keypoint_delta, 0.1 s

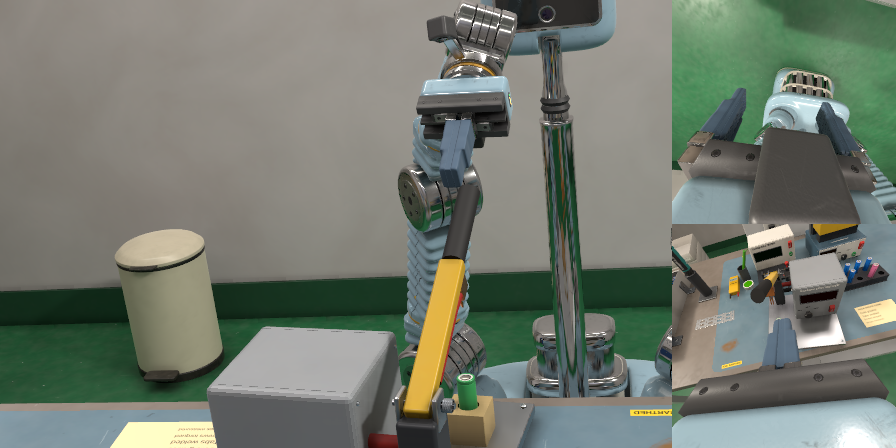R 75 361 1126, -28 45 -85, -95 0 31, 0. L 380 567 1173, 0 100 0, -98 0 21, 94. Camera 606, -4 34 94, 99 13 0

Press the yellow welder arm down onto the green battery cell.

R523500488495459483487459487 L500500500500500500500500500
